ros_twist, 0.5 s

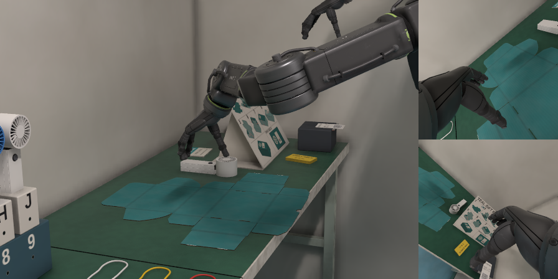R 414 -390 1193, 0 0 -100, 100 0 0, 81, tips 13 -10 103, 18 89 104, 3 90 105, -11 90 102, -24 88 86. L 571 118 961, -11 -10 -99, -99 2 11, 81, tips 13 10 103, 18 -89 104, 3 -90 105, -11 -90 102, -24 -88 86. Base. Camera -2 1522 1369, 36 -90 -24, -93 -37 -1

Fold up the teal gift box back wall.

right_twist: {linear: {x: 0.000, y: 0.001, z: 0.000}, angular: {x: 0.00, y: 0.00, z: 0.00}}
right_gripper: {position: 0.081}
right_thumb: {thumb_x: 0.000, thumb_y: 0.000, thumb_z: 0.000}
right_index: {index_x: 0.000, index_y: 0.000, index_z: 0.000}
right_middle: {middle_x: 0.000, middle_y: 0.000, middle_z: 0.000}
right_ring: {ring_x: 0.000, ring_y: 0.000, ring_z: 0.000}
right_little: {little_x: 0.000, little_y: 0.000, little_z: 0.000}
left_twist: {linear: {x: -0.049, y: 0.106, z: -0.093}, angular: {x: 0.13, y: 0.03, z: 0.07}}
left_gripper: {position: 0.081}
left_thumb: {thumb_x: 0.000, thumb_y: 0.000, thumb_z: 0.000}
left_index: {index_x: 0.000, index_y: 0.000, index_z: 0.000}
left_middle: {middle_x: 0.000, middle_y: 0.000, middle_z: 0.000}
left_ring: {ring_x: 0.000, ring_y: 0.000, ring_z: 0.000}
left_little: {little_x: 0.000, little_y: 0.000, little_z: 0.000}
cmd_vel: {linear: {x: 0.000, y: 0.000}, angular: {z: 0.000}}
